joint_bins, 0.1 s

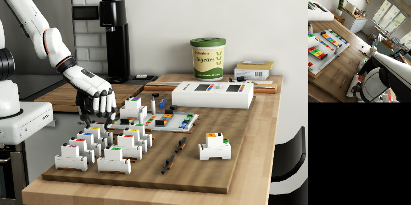R joints 28 -6 140 49 23 -80, 482 -129 82, 0 1 -100, 100 -2 0, 22, tips 22 36 176, 22 96 178, 9 62 96, -14 57 86, -30 57 77. Torso joints 582. Base. Camera 1034 -1577 544, -24 94 -25, 97 24 -4

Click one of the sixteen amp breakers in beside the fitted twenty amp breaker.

127 125 127 119 130 137 12 128 128 128 128 128 128 128 128 128 128 128 128 128 128 128 128 128 128 128
